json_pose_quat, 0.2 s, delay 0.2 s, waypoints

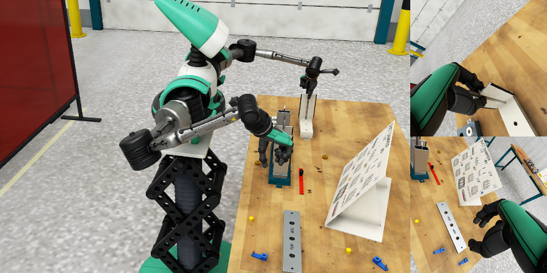R 310 -430 353, -2 0 -100, 82 58 -1, 32, tips 15 23 124, 24 71 125, 6 70 125, -10 40 66, -22 39 60. L 479 526 162, -7 0 -100, 1 -100 0, 2, tips 15 -36 124, 23 -54 125, 7 -52 125, -10 -41 58, -22 -41 52. Base. Camera 289 -1487 1012, -14 86 -49, 99 16 0
{"right": {"position": [0.310, -0.430, 0.353], "rotation": [0.007, -0.460, -0.888, 0.004], "gripper": 0.032, "thumb": [0.015, 0.023, 0.124], "index": [0.024, 0.071, 0.125], "middle": [0.006, 0.070, 0.125], "ring": [-0.010, 0.040, 0.066], "little": [-0.022, 0.039, 0.060]}, "left": {"position": [0.479, 0.526, 0.162], "rotation": [0.002, -0.999, -0.004, 0.037], "gripper": 0.002, "thumb": [0.015, -0.036, 0.124], "index": [0.023, -0.054, 0.125], "middle": [0.007, -0.052, 0.125], "ring": [-0.010, -0.041, 0.058], "little": [-0.022, -0.041, 0.052]}, "base": [0.000, 0.000, 0.000]}

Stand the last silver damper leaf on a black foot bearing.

{"right": {"position": [0.311, -0.430, 0.354], "gripper": 0.033, "ring": [-0.010, 0.041, 0.065], "little": [-0.021, 0.039, 0.060]}, "left": {"position": [0.479, 0.526, 0.177], "gripper": 0.000, "thumb": [0.015, -0.045, 0.122], "index": [0.023, -0.051, 0.124], "middle": [0.006, -0.047, 0.123], "ring": [-0.011, -0.042, 0.057], "little": [-0.021, -0.042, 0.052]}, "base": [0.000, 0.000, 0.001]}
